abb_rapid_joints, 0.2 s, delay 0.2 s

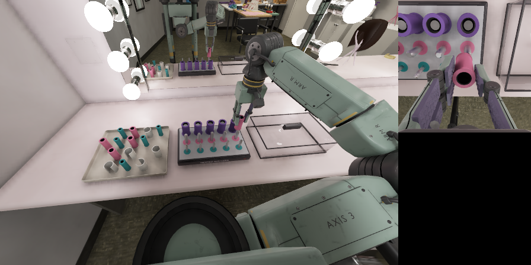R joints 86 104 -71 108 -70 103 -153, 608 -214 170, 0 0 -100, 0 -100 0, 28. Torso joints 567. Base. Head -6 49. Camera 234 -8 534, 66 -7 -75, -10 -100 0
MoveAbsJ [86.1,104.2,-71.0,108.4,-69.8,102.7,-153.0], vmax, fine, tool0;
g_MoveTo 27.8;
Set_torso [566.7];
Set_base [0.0,0.0,0.0];
Set_head [-5.7,48.8];

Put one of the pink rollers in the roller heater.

MoveAbsJ [86.3,103.4,-72.0,108.5,-71.3,102.1,-153.8], vmax, fine, tool0;
g_MoveTo 23.8;
Set_base [-0.2,0.0,0.0];
